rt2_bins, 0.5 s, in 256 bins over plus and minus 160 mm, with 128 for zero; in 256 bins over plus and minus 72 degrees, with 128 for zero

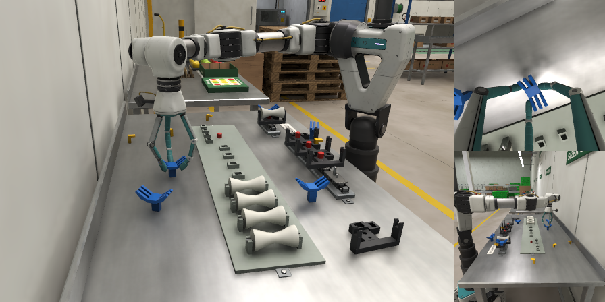R 745 -189 42, 0 0 -100, -100 -6 0, 40, tips 0 -25 199, 24 15 200, -23 12 199. Base. Camera 1278 548 438, -66 -66 -37, -71 70 2

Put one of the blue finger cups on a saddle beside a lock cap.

0 127 129 146 128 128 128 222 128 132 127 125 126 127 133 128 128 128 128 128
